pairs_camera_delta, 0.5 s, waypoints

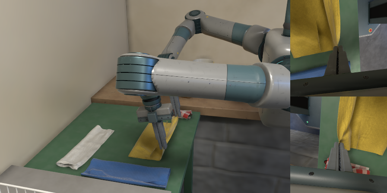R 154 82 1396, 24 91 33, -93 12 35, 2. L 70 190 1150, 24 91 33, 93 -12 -34, 2. Base. Camera 694, -4 -92 -39

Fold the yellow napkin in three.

R: position x=-40 y=-12 z=+6 rotation rx=-2.3 ry=+3.6 rz=-8.1 grip=-2 | L: position x=-40 y=-12 z=+6 rotation rx=-2.6 ry=+3.5 rz=-7.8 grip=-2 | base forward=+0 left=+0 turn_left=+0.0
